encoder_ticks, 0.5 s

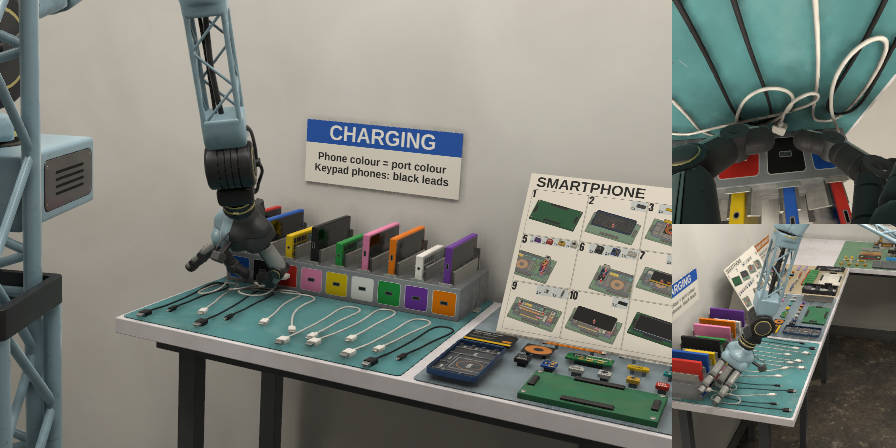R joints 15 58 -2 105 -24 -15 -59, 795 -203 25, 51 -7 -86, 35 93 13, 17, tips 0 -21 158, 30 125 157, 0 19 160, -30 122 160. Torso joints 644. Camera -938 -542 495, 97 10 -20, 12 -99 5
2223,2707,2023,3243,1774,1880,1382,17,0,-21,158,30,125,157,0,19,160,-30,122,160,644

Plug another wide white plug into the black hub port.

2233,2715,2032,3233,1766,1882,1384,17,0,-21,158,30,125,157,0,19,161,-30,126,155,644
